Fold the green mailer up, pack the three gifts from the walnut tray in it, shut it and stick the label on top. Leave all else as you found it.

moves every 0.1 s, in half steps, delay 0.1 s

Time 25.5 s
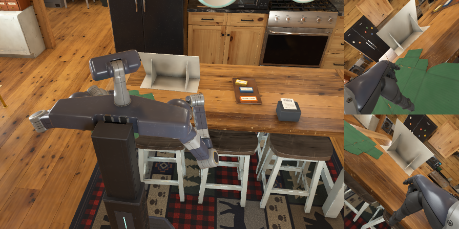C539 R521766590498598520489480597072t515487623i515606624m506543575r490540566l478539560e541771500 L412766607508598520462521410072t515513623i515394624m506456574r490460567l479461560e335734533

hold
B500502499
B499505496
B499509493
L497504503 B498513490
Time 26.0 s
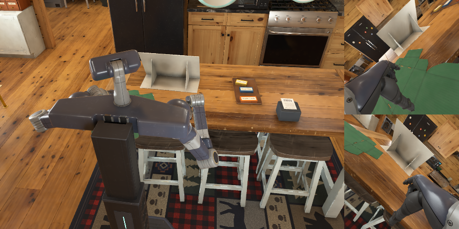C539 R521767589498598520490480597072t515487623i515606624m506543575r490540566l478539560e539771499 L412766607508598520461521410072t515513623i515394624m506456574r490460567l479461560e333734534

B498517488
B497521485
B497525483
B496528480
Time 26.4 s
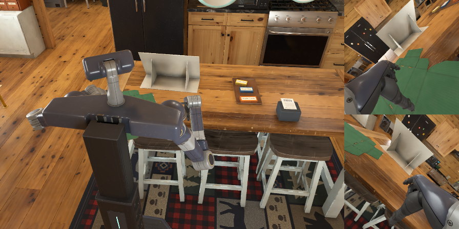C539 R517766587499598520494480598072t515487623i515606624m506543575r490540566l478539560e531771495 L409766608509598519457521412072t515513623i515394624m506456574r490460567l479461560e327734539

B496531477
B496534474
B496538472
B495541470
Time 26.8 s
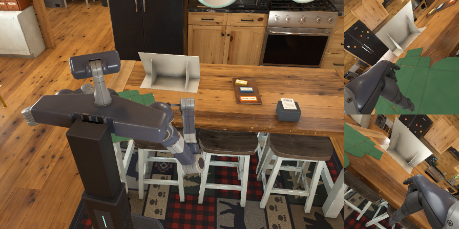C539 R511766582501598521501479598072t515487623i515606624m506543575r490540566l478539560e517771489 L404766611511598519451521415072t515513623i515394624m506456574r490460567l479461560e317734549

B495545468
B495548466
B495550464
B494552462
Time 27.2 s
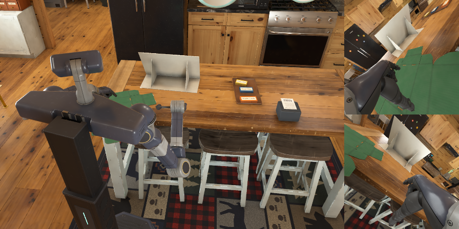C539 R500766576503598520511479597072t515487623i515606624m506543575r490540566l478539560e497771483 L398766616512598517443521421072t515513623i515394624m506456574r490460567l479461560e304734564

B494555460
B494558458
B494560456
B494562455
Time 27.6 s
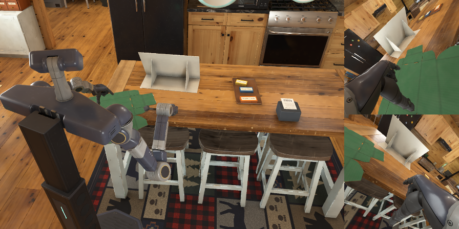C539 R489766571505598520521479596072t515487623i515606624m506543575r490540566l478539560e478771480 L391766622514598516435521427072t515513623i515394624m506456574r490460567l479461560e294734578

B494564454
B493566452
B493568451
B493569450
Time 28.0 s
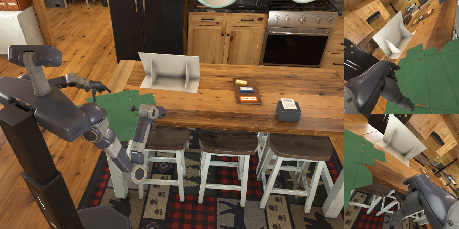C539 R472766567508598519536480591072t515487623i515606624m506543575r490540566l478539560e442771478 L383766632516598513424521439072t515513623i515394624m506456574r490460567l479461560e278734607

B494569449
B494570449
B493571449
B493572447
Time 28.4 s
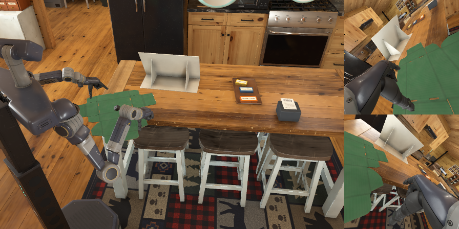C539 R454766565511598517550479584072t515487623i515606624m506543575r490540566l478539560e411771482 L377766643518598511415521451072t515513623i515394624m506456574r490460567l479461560e269734635

B494572447
B494572448
B493572448
B493572448
